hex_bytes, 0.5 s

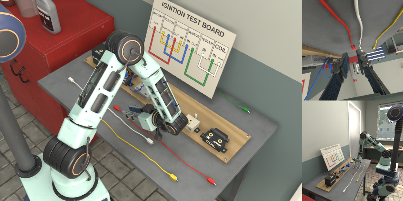R -83 1072 921, -63 48 61, -69 1 -72, 24. Base. Camera 1123, 0 74 68, 100 0 0

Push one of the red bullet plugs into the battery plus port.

7418269D47E57FE7F3D3C800800800
